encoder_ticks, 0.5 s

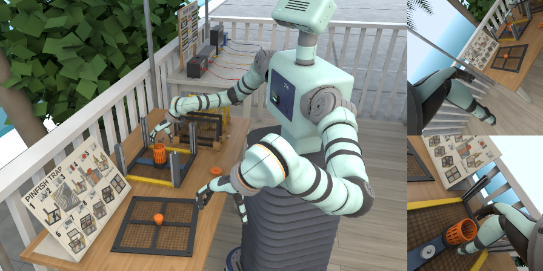R joints 11 41 -10 96 49 -72 41, 481 -370 138, 0 0 -100, 100 -7 0, 71, tips 13 -3 105, 20 81 106, 5 81 106. L joints 33 71 14 82 137 -128 9, 434 482 468, 0 0 -100, -71 71 0, 81, tips 13 10 103, 18 -89 104, 3 -90 105. Torso joints 355. Base. Camera 590 981 972, -19 -83 -52, -97 23 -2
2176,2512,1935,3135,2610,1226,2519,71,13,-3,105,20,81,106,5,81,106,2420,2852,2210,2980,3608,594,2145,81,13,10,103,18,-89,104,3,-90,105,355,0,0,2048

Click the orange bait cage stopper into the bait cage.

1985,2480,1944,3415,2534,1120,2647,71,13,-3,105,20,81,106,5,81,106,2421,2850,2209,2979,3605,594,2144,81,13,10,103,18,-89,104,3,-90,105,356,0,0,2048
